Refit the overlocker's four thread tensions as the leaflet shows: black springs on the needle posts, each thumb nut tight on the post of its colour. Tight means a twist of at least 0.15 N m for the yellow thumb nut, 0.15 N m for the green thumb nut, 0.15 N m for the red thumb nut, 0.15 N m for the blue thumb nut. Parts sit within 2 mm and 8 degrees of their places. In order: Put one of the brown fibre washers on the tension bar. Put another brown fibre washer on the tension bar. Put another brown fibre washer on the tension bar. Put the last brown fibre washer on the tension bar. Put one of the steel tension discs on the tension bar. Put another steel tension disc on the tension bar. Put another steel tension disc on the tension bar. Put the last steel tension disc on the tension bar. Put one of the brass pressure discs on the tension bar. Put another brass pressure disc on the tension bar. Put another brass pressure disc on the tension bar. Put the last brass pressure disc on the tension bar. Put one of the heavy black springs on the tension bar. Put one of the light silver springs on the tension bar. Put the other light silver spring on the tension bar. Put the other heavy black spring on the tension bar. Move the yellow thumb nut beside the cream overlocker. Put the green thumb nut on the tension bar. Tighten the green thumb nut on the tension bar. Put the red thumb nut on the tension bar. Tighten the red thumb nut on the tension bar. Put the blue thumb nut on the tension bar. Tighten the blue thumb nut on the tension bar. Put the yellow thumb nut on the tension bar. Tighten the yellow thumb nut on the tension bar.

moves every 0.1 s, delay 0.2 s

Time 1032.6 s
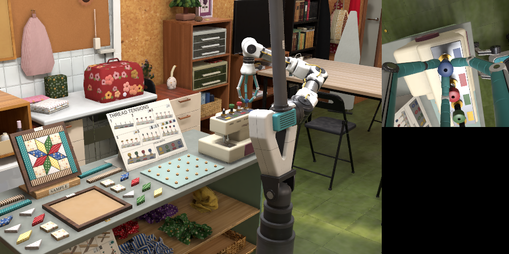C518 R578658865500600500484500401021t500484699i515508699m485509698e659619839

R500500498499572500500
R500501498500572500500
R500500498500572500500e501497499
R500500498500573500500
R500500498500573500500
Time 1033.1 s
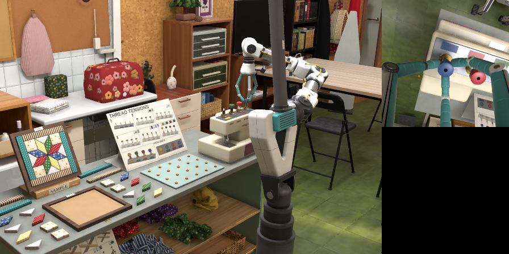C518 R578658865500600500412500453021t500484699i515508699m485509698e659618838

R500501498500573500500
R499501499500573500500e501498499
R499501499500573500500
R500500499500572500500
R500501499500572500500
